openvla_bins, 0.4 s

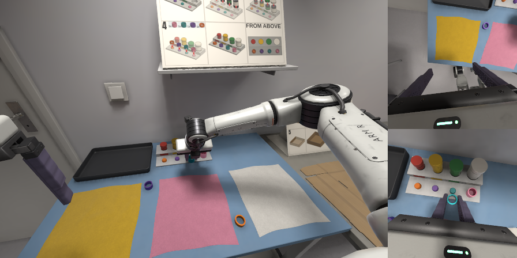R -12 129 637, -8 48 87, 99 -9 14, 31. L -309 144 242, 0 85 53, 91 -22 36, 128. Base. Head -25 32. Camera 490, 0 -85 -53

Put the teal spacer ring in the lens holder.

127 127 130 128 128 128 1 128 128 128 128 128 128 255 128 128 128 128 128
